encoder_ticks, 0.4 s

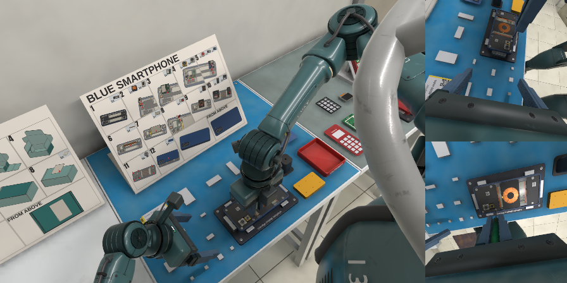R joints 93 37 -114 124 -101 70 -79, 335 -119 888, 0 0 -100, -21 -98 0, 12. L joints 50 33 -69 98 88 -64 -53, 402 8 866, -16 -62 -76, -97 25 0, 100. Torso joints 424. Base. Camera 151 191 1525, 46 -48 -75, -77 -64 -7
3103,2464,746,3458,894,2844,1152,12,2617,2425,1262,3158,3055,1314,1441,100,424,0,0,2048

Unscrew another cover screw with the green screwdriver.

3070,2471,786,3457,885,2876,1767,0,2618,2426,1263,3160,3055,1313,1442,100,423,0,0,2048
